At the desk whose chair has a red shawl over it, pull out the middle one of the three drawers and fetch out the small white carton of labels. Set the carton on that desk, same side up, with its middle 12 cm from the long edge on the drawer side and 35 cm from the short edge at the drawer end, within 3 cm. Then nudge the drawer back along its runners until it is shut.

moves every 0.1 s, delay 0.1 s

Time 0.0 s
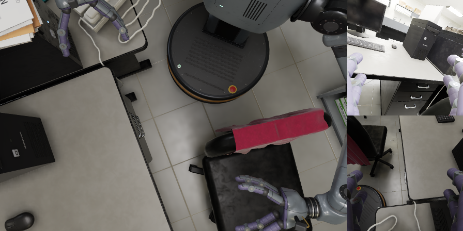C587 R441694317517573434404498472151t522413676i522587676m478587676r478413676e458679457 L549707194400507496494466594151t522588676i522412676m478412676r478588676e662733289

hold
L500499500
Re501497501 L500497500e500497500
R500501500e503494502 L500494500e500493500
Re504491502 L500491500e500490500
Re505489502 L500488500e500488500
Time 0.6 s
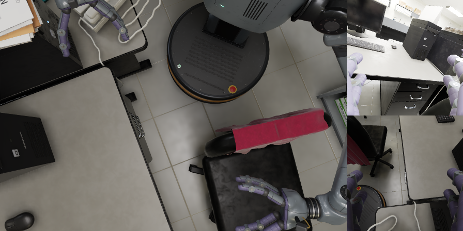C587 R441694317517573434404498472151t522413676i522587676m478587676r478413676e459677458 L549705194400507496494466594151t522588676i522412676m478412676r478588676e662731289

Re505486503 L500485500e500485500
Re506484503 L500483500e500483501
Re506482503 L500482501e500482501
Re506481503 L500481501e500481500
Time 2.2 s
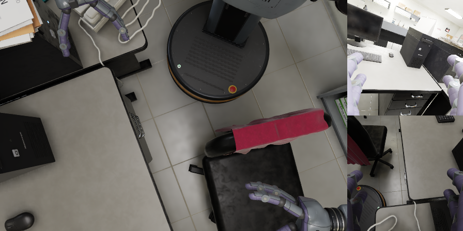C587 R441694317517573434404498472151t522413676i522587676m478587676r478413676e465650461 L549677194400507496494466594151t522588676i522412676m478412676r478588676e662703289

hold
hold
L494497501499498498500t500492500i500509500m500509500r500491500
L488495501498495494500t500488500i500512500m500512500r500488500
L484493501497492491500t500489500i500512500m500512500r500488500
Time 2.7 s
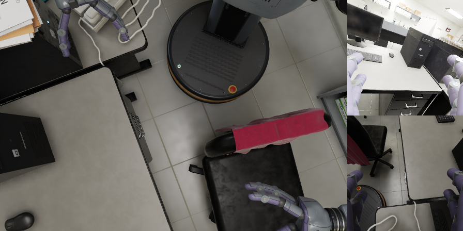C587 R441694317517573434404498472151t522413676i522587676m478587676r478413676e464650460 L547677194401509494491467594147t522583676i522417676m478417676r478583676e664701288

L481491502495490488500t500492500i500511500m500511500r500489500
L481489503494490487500t500494500i500511500m500511500r500489500
L482489504493491487500t500495500i500511500m500511500r500489500
L485490505492492487500t500494500i500511500m500511500r500489500
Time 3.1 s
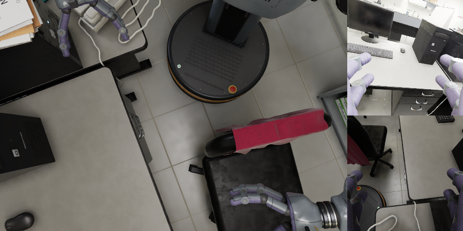C587 R441694317517573434404497472151t522413676i522587676m478587676r478413676e464650460 L539673194406526479473477593121t522572676i522432676m478432676r478568676e671688284

L488489505492493487500t500493500i500511500m500511500r500489500
L491489506491494487500t500492500i500511500m500511500r500489500
L494490507491495487500t500491500i500512500m500512500r500489500
L497492507490496488500t500491500i500512500m500512500r500488500
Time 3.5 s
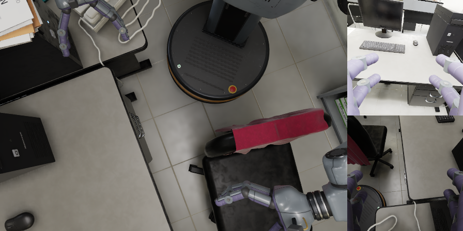C587 R441694317517573434404497472151t522413676i522587676m478587676r478413676e464650460 L534669196416541466461496592099t522563676i522445676m478445676r478555676e671680279

L499493506490497490500t500491500i500512500m500512500r500488500
L503497505489498492500t500491500i500512500m500512500r500488500
L506501503488499493500t500491500i500512500m500512500r500488500
L505505503489501496500t500489500i500512500m500512500r500488500
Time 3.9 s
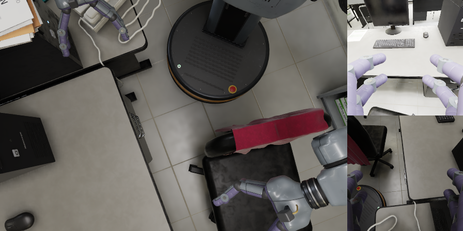C587 R441694317517573434404498472151t522413676i522587676m478587676r478413676e464650460 L535667198424547455458517589074t522552676i522459676m478459676r478542676e672677279

L501507505489504500500t500488500i500512500m500512500r500488500
L497509507490505502500t500488500i500513500m500513500r500487500e513491513
L494509510491506504500t500488500i500513500m500513500r500487500e510495512
L491510513492506505500t500487500i500512500m500512500r500487500e507502511
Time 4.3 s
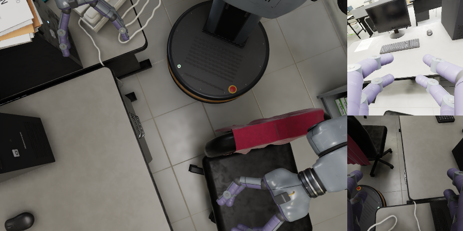C587 R441694317517573434404498472151t522413676i522587676m478587676r478413676e464649460 L535670201422540452463532587045t522538676i522473676m478473676r478527676e677674285

L487511516493505506500t500487500i500506500m500506500r500494500e503511510
L481514523493504508500t500487500i500505500m500505500r500495500
L475518531493504510500t500497499i500506498m500506498r500494498
L473519534494502510500t500488495i500521492m500521492r500480492e484553519
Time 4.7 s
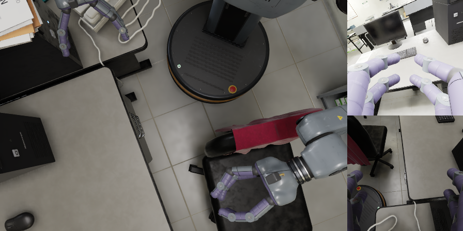C587 R441694317517573434404498472151t522413676i522587676m478587676r478413676e464649461 L527676210415526454466538586020t522522676i522482676m478482676r478518676e676687290

L474518532495500509500t500497499i500503499m500503499r500497499e480550520
L474517532496499508500t500487497i500513495m500513495r500487495
L475516530497498507500t500502503i500489504m500491503r500508503
L476516529498497506500t500499500i500499500m500501500r500499500
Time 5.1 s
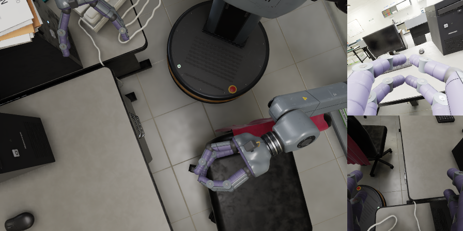C587 R441694317517573434404498472151t522413676i522587676m478587676r478413676e464649460 L515683224413512453460539583000t522513674i522494672m478492673r478508673e663711302

L475518529499496504500t500504502i500489504m500492503r500508503
L474521530500496503500
L475522529501495502500e460532547
L476522526502495501500
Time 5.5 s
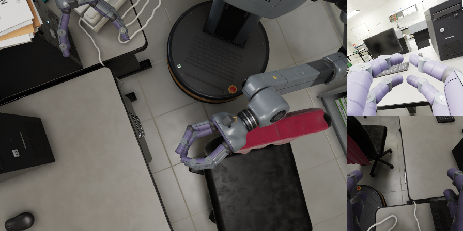C587 R441694317517573434404498472151t522413676i522587676m478587676r478413676e464649460 L505690235415506448454538580011t522516675i522486675m478486675r478514675e649726317

L479521524502496499500
L482522521502496498500m500499500r500501500
L485523518503497497500
L488523516503498496500
